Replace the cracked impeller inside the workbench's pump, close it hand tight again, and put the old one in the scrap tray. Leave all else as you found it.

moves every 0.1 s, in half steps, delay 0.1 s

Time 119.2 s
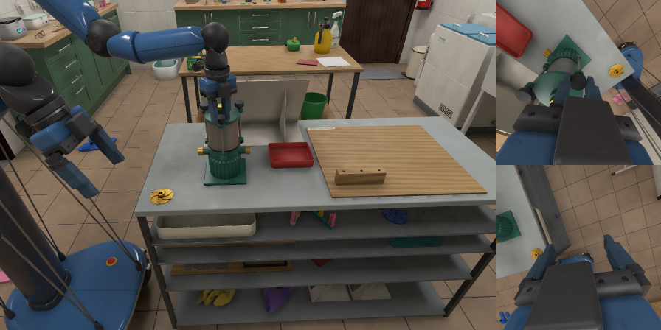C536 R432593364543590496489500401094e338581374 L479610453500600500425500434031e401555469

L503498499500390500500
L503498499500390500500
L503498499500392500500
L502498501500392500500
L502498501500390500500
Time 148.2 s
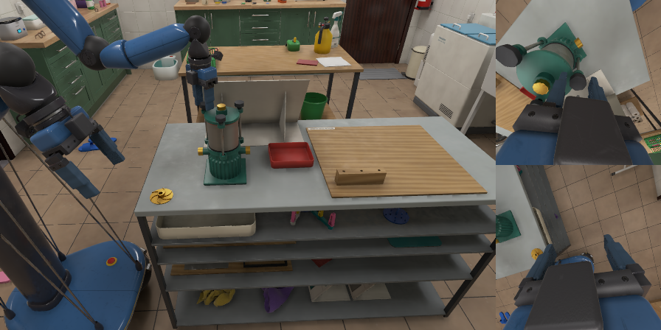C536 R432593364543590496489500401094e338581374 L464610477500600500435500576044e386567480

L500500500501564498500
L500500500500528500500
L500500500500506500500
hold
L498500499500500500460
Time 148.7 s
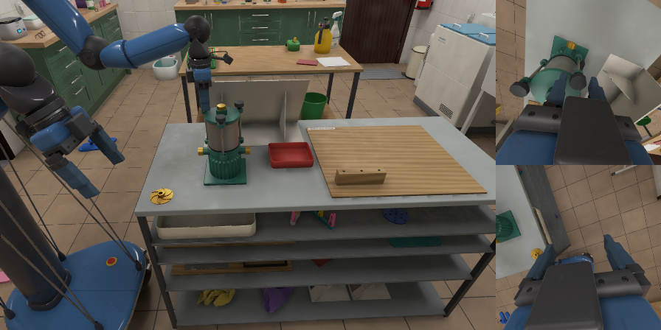C536 R432593364543590496489500401094e338581374 L464610477500600501477499597044e386567480

L498498499500500500460
L500498500500500500460
hold
L499500502500500500461
hold
L499500502500474500500
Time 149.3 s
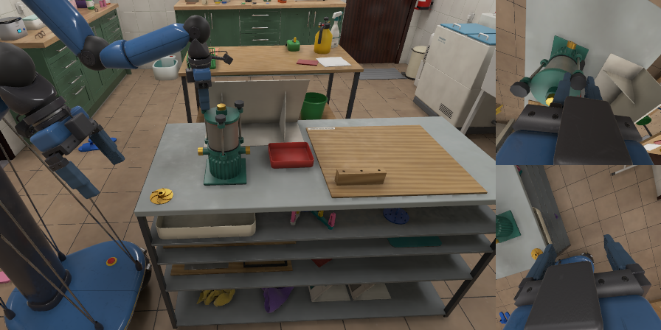C536 R432593364543590496489500401094e338581374 L464610477500600501478499597031e386567480

L499500502500430500500
L500500500500400500500
L500500500500392500500
L500500500500392500500
L500500500500392500500
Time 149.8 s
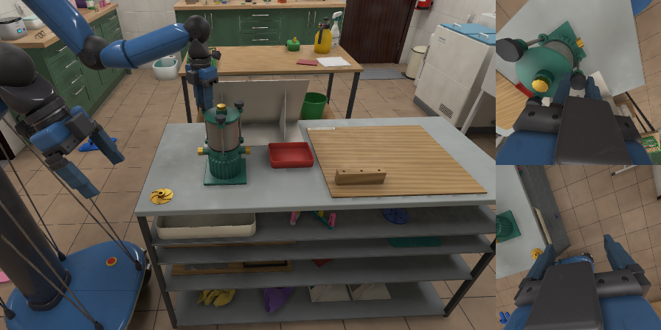C536 R432593364543590496489500401094e338581374 L464610477500600500416500554031e386567480

L500500500500390500500
L500500500500390500500
L500500500500390500500
L500500500500392500500
L500500500500392500500
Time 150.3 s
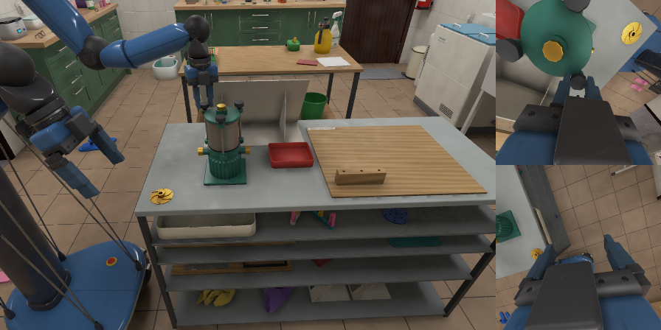C536 R432593364543590496489500401094e338581374 L464610477500600500411500455031e386567480

L500500500502390501500
L500500500502390501500
L502500501500392500500
L502500501500392500500
L502500501500390500500
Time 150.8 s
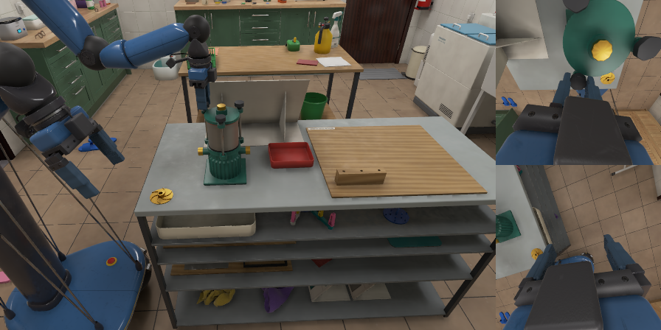C536 R432593364543590496489500401094e338581374 L464610477500600500494500400031e386568480

L502500501500390500500
L502500501500390500500
L502500501500390500500
L502500501500392500500
L502500501500392500500
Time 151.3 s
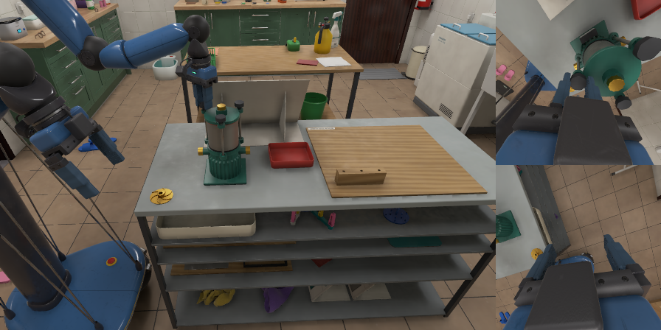C536 R432593364543590496489500401094e338581374 L464609477500600500584499445031e385568480

L501500503500390500500
L501500503500390500500
L501500503500390500500
L501500503500390500500
L501500503499392502500
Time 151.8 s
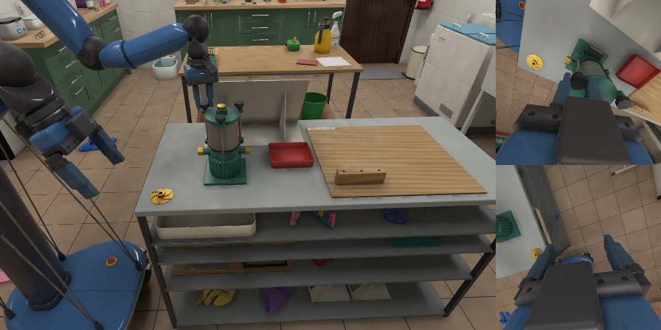C536 R432593363543590496489500401094e338581374 L464609477501600500589499545031e385568480

L499500502499398502500
L499500502500408500500
L499500502500434500500
L499500502500470500500
hold
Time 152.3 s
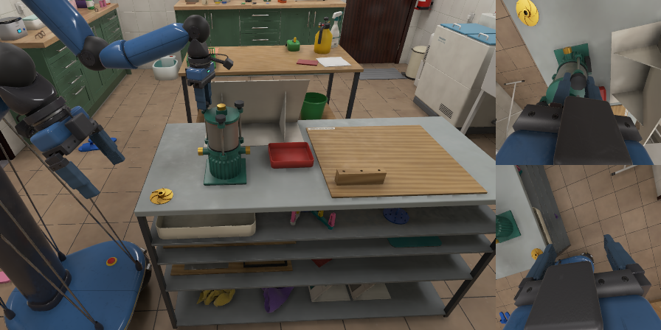C536 R432593364543590496489500401094e338581374 L464609477501600500531499595031e385568480

hold
L499500502500502500514
L499500502500500500513
hold
hold
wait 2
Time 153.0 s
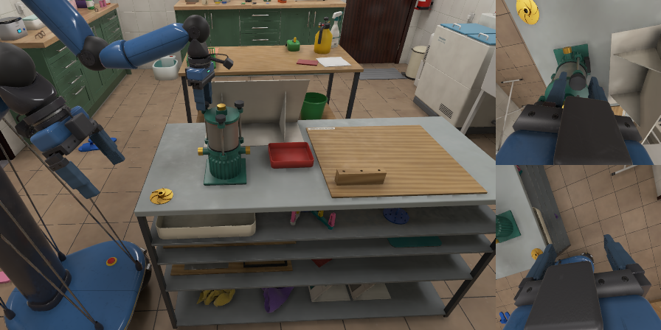C536 R432593364543590496489500401094e338581374 L464610477501600500530499595044e385568480

L500500500500508500500
L501500498500548500500
L500498500500588500500
L500498500500606500500
L500500500500608500500
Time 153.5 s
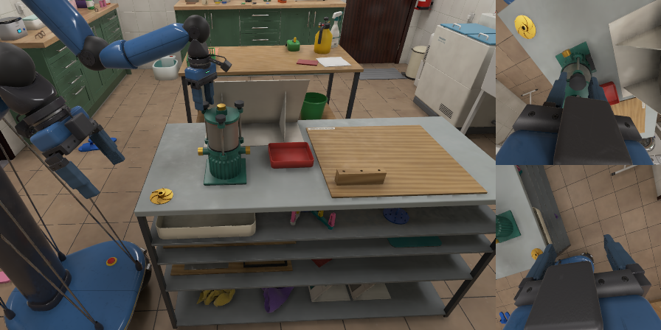C536 R432593364543590496489500401094e338581374 L464609477501600500561499579044e385568480

L498500499500608500500
L498498499500610500500
L500500500500610500500
L500500500500608500500
L500500500500608500500
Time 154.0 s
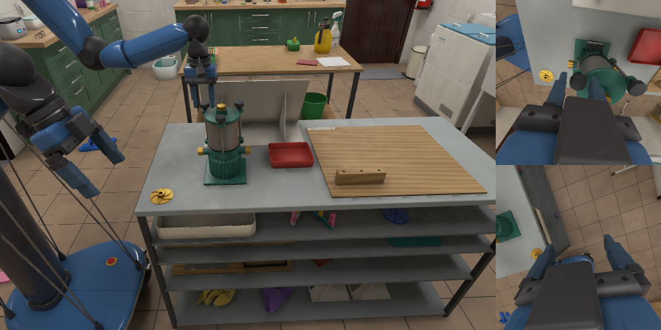C536 R432593364543590496489500401094e338581374 L464610477501600500599499487044e385568480

L500498500500610500500
L500498500499610502500
L500500500500608500500
L500500500500608500500
L497500501500610500500
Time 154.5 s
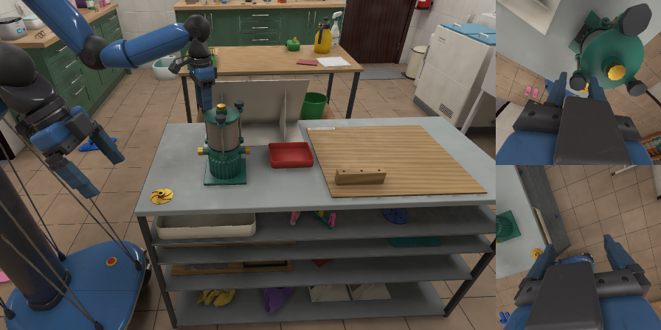C536 R432593364543590496489500401094e338581374 L464609477500600500538500408044e386567480

L498498499500610500500
L500500500500608500500
L500500500500608500500
L499500502500608500500
L500498500500610500500
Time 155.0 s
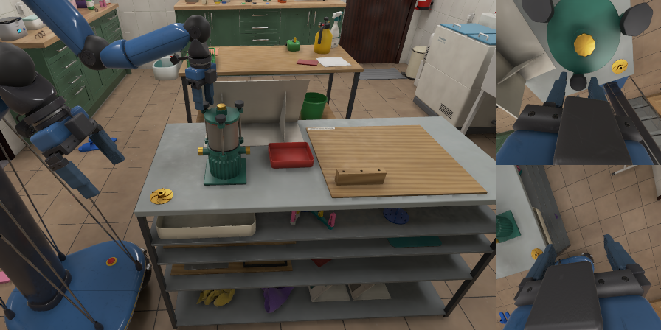C536 R432593364543590496489500401094e338581374 L464610477500600500439500420044e386567480

L500498500500610500500
L500500500500610500500
L500500500500608500500
L500500500500608500500
L500498500498610499500
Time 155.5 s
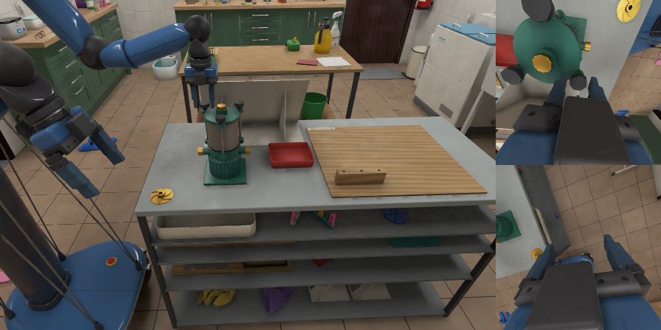C536 R432593364543590496489500401094e338581374 L464610477499600500401499513044e386567480

L498498499498610499500
L500500500500604500500
L500500500500584500500
L500500500500560500500
L499500502500532500500
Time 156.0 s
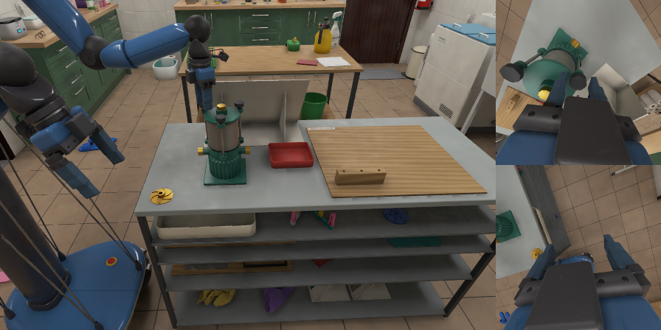C536 R432593364543590496489500401094e338581374 L464609477500600500454500589044e386567480

hold
hold
L498498499500500500460
L498498499500500500460
L500500500500500500460
hold
